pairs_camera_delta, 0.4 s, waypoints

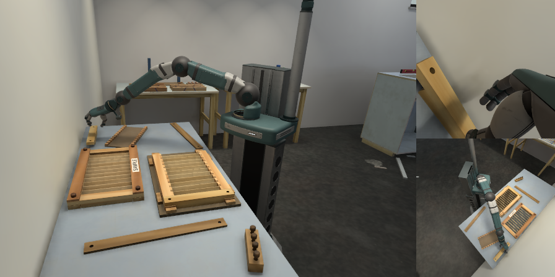R -614 -78 1524, -35 65 67, -92 -13 -36, 44, tips 15 17 124, 21 76 126, 4 76 125. Base. Camera 617, 5 -93 -37

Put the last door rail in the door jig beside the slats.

position x=-33 y=+41 z=+31 rotation rx=+0.1 ry=+0.1 rz=+0.0 grip=+5 thumb thumb_x=+0 thumb_y=-2 thumb_z=+0 index index_x=+0 index_y=+3 index_z=+0 middle middle_x=+0 middle_y=+3 middle_z=+0
